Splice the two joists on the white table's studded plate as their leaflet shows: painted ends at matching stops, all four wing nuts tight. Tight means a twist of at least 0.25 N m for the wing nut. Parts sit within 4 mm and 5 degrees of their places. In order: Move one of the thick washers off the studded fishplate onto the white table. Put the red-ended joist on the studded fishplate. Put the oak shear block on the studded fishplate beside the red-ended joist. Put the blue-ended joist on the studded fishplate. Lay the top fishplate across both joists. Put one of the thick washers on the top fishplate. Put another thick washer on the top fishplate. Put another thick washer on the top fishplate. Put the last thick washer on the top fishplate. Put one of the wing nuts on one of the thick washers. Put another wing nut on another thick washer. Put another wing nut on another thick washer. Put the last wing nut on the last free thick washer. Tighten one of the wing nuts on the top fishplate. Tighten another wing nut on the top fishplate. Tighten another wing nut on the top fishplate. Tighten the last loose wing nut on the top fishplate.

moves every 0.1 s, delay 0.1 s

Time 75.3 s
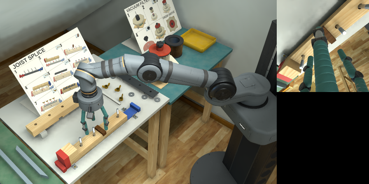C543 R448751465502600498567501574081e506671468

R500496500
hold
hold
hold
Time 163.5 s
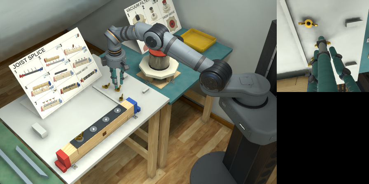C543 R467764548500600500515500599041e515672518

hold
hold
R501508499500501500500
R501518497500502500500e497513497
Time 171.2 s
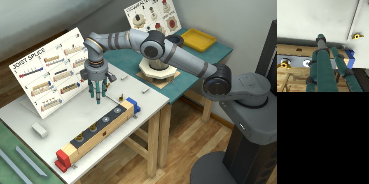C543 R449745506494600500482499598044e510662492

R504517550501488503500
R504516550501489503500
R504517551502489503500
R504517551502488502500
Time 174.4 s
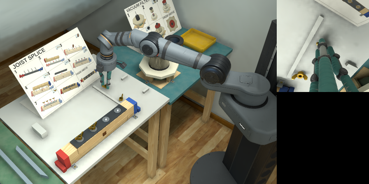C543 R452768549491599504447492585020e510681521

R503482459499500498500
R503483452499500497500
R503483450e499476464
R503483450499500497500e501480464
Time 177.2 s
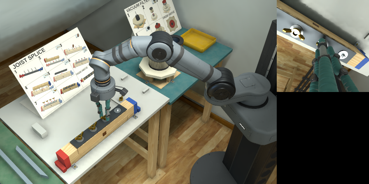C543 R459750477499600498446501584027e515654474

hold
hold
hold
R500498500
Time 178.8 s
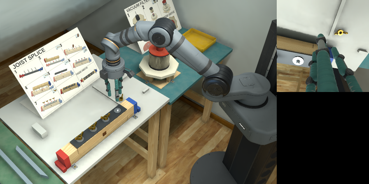C543 R469754517500600499473501596044e518653497

R510528536501508500500
R507522529501506500500
R504512516
hold
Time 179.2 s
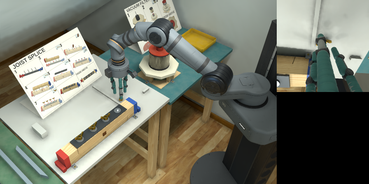C543 R473764530500600500482500598044e517659506

R500500499
hold
R500502500500501500500
R500509499499503500500
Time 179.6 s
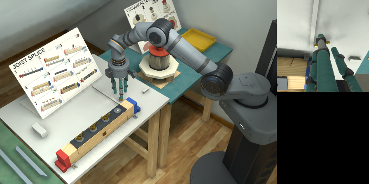C543 R473764530500600500482500598044e517659506

R500517498499504499500
R500517499
R500512499
hold
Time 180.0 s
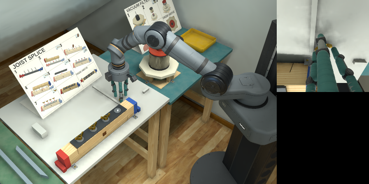C543 R473771529501600499486501599044e515663507

R500502500
hold
hold
R500501500500500500465
hold
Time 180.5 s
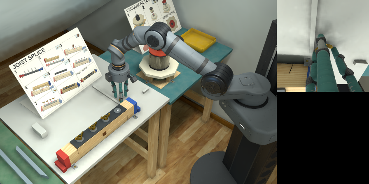C543 R473771529501600499486501599044e515664507

hold
hold
hold
hold
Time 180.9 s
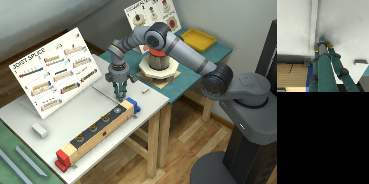C543 R473771529501600499486501599022e515664507

hold
hold
R500494497
R499483492
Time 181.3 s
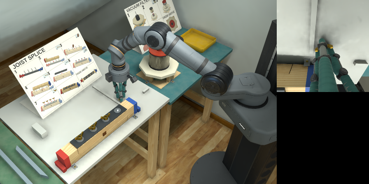C543 R473771529501600499486501599020e515663506

R498472483e507484482
R498465471
R497464462
R497467459501500500500
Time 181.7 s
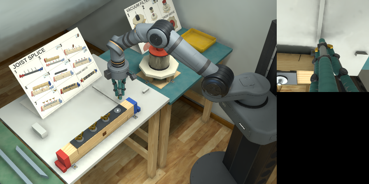C543 R472758519500600499486501599020e519654496

R496471458
R496473454
R496477456
R497481462
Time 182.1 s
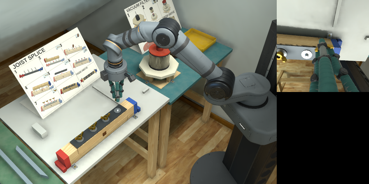C543 R470745500500600500486500599020e522646483

R498487475
R499494489
hold
hold
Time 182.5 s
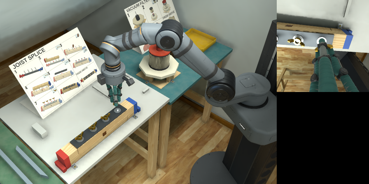C543 R470741491500600500486500599020e523645479

hold
R503510498
R505519496499500500500
R504518497
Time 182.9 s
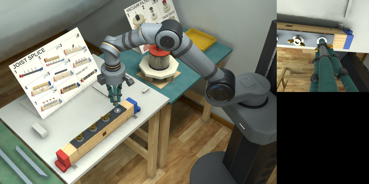C543 R471744491501600500486500599020e523646479

R501511499
R500507500
R500506500
hold
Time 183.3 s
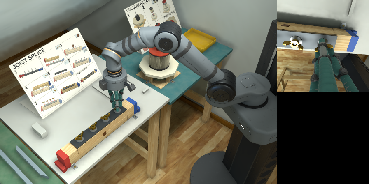C543 R471749490500600499486501599020e522647478

hold
R499503500500500499524
hold
hold
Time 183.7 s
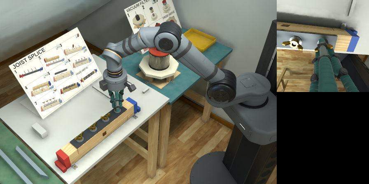C543 R471749490501600499486501599023e521648479

R500500501
hold
hold
R500499500
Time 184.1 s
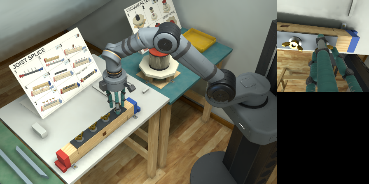C543 R471749490501600499486501599044e521648479

R500492500
R500484500
R500481500
R500483500
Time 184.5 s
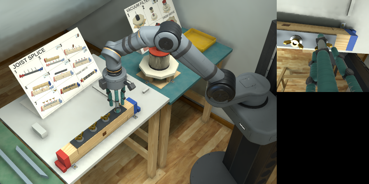C543 R471745490501600499486501599044e523645479

R500490500
R500497500
hold
hold
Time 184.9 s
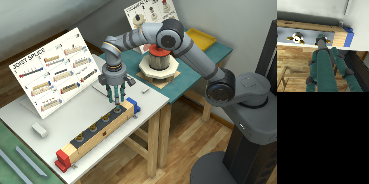C543 R471741490501600499486501599044e524644479

R500500500500500500460
R500500500500500500460
R500500500500500500460
R500500500500500500460
hold
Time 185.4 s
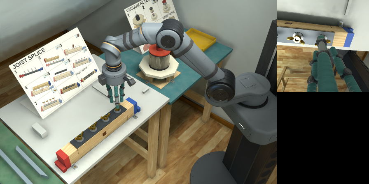C543 R471741490501600499486501599029e524644479

hold
hold
hold
R501501499
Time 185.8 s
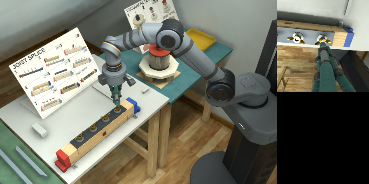C543 R471741490501600499486501599002e524644479

R509506496
R517511493501500501500
R514514494
R506516495
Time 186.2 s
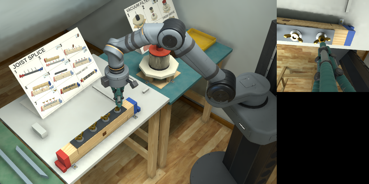C543 R476744488500600500486500599002e527642476

R492512492
R481505488
R476500496
R472500507
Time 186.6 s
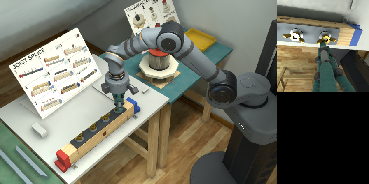C543 R472748485502600500486500599002e521647475

R482500521
R493501529
R509500528
R521499519
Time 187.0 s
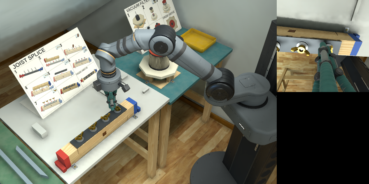C543 R466749493501600499486501599002e519649482

R527499504
R526500490
R517501477
R505500471
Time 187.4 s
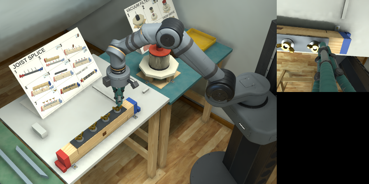C543 R476748494499600500487500599002e526644479

R489501474
R478501482
R471500496
R474500511
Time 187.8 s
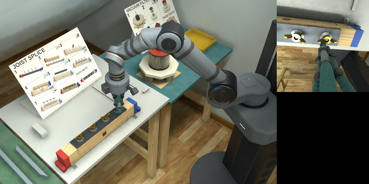C543 R471748485500600500486500599002e521648475

R486500524
R498501530
R512500526
R523500516
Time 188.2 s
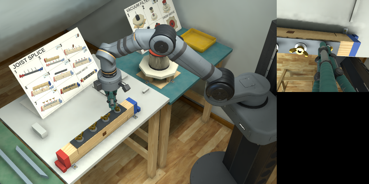C543 R467749494501600500486500599002e519649482

R527500500
R525500486
R515500474
R499500471
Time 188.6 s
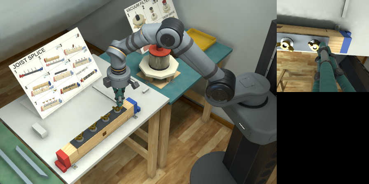C543 R476749493499600500486500599002e525644478

R485501476
R475501485
R472500502
R477500515
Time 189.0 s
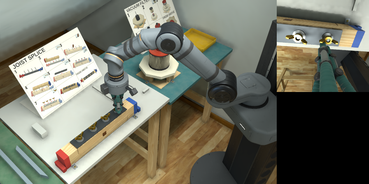C543 R470749485500600500486500599002e520648476

R489501525
R503500529
R516500525
R525500511e517487499
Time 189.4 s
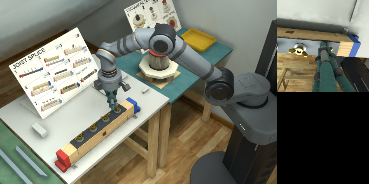C543 R467749494500600499486501599002e520649483

R526500494
R523500481
R509501473
R495501473
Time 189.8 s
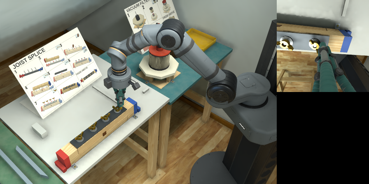C543 R477749492499600500486500599002e525644477

R482501479
R472500490
R471500507
R477501520
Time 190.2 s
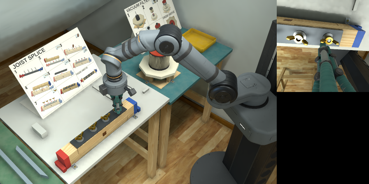C543 R469749485502600501486500599002e519650476

R493500527
R507500531
R521500524
R531500508
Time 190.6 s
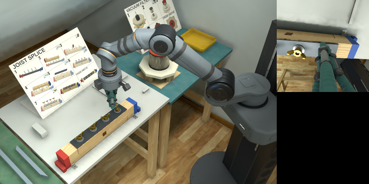C543 R467750496500600499486501599002e520649483

R529500490
R522500478
R509500475
R499500476
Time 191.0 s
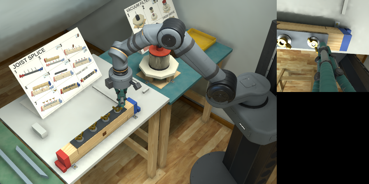C543 R478749492500600500486500599002e526643477

R493501483
R491501489
R488500494
R485500498
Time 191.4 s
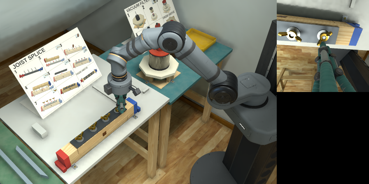C543 R476750486501600500486500599002e524645474

R484500503
R483499507
R485499508
R486499508
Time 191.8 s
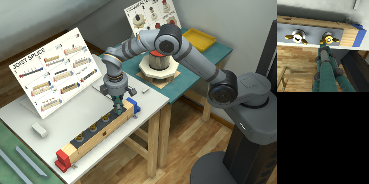C543 R473750485503600499487502599002e521648476

hold
hold
R494498504
R500495500
R499487499501499502500
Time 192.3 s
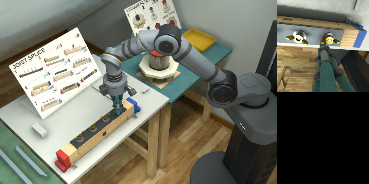C543 R473750485501600499486501599002e523646475

R494482499501498501500
R483487498500495500500
R473496497500492499500
R466501497500491500500
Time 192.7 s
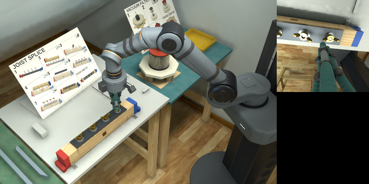C543 R468744483500600500481500598002e520648475

R466502496499491501500
R476508498499493501500
R489514499
R507511500500499501500
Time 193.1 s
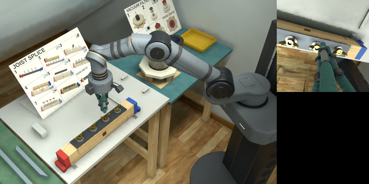C543 R456746482501600500469500595002e512657476

R522503498
R524499489
R518500478
R503500472
